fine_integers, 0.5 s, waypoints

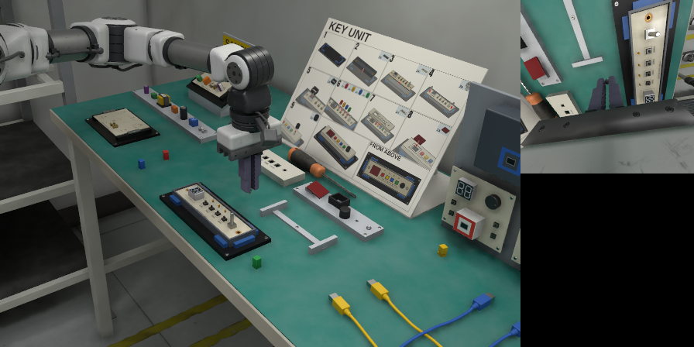R 643 -183 56, 1 -1 -100, -100 0 -1, 8. Base. Camera 101 -936 602, 52 70 -49, 81 -59 2
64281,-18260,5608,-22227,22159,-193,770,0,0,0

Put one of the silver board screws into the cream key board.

57394,-9675,5569,-22211,22148,15,0,21,-36,8
